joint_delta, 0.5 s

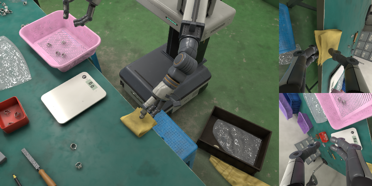R joints -34 112 121 -31 -78 -124, 639 75 1023, 71 -14 -69, -61 37 -70, 25, tips 0 -21 145, 12 20 146, -12 20 146. L joints 37 84 35 36 -49 128, 593 445 777, 74 1 -67, 67 0 74, 15, tips 0 16 146, 12 -15 147, -12 -18 147. Torso joints 477. Camera 906 789 1561, -37 -45 -81, -78 63 1

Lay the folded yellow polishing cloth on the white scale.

R500500500500500500501t500500500i500501500m500500500 L504492496507504490485t500489500i500511499m500509500
